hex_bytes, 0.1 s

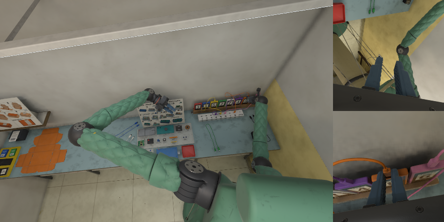R 610 1250 840, -5 71 70, 100 1 7, 11. L -69 980 581, 76 53 -39, 62 -76 17, 22. Base. Camera 1422, -10 85 51, 99 11 0

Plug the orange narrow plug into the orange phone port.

7FF7FB7FC800800800C2C800800800800800800CD3800800800
